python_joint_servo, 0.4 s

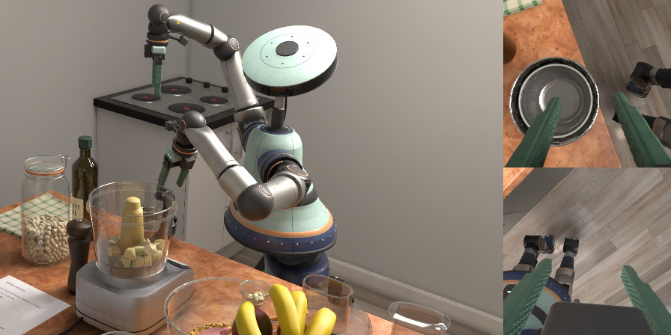R joints 163 24 -138 69 -31 110 -153, 382 -232 1310, 0 0 -100, 0 -100 0, 80. L joints 109 59 -74 117 -65 88 6, 373 159 1138, 17 -39 -91, -86 -50 5, 59. Torso joints 338. Camera 601 1964 1901, -23 -91 -36, -97 21 8
right.servo_j([2.846, 0.422, -2.414, 1.209, -0.546, 1.928, -2.674])
right.gripper.move(0.080)
left.servo_j([1.897, 1.025, -1.285, 2.046, -1.128, 1.540, 0.105])
left.gripper.move(0.059)
torso.move(0.338)

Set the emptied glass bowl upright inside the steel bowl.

right.servo_j([2.846, 0.421, -2.413, 1.208, -0.545, 1.929, -2.674])
left.servo_j([1.965, 1.006, -1.237, 1.961, -1.056, 1.641, 0.094])
left.gripper.move(0.080)
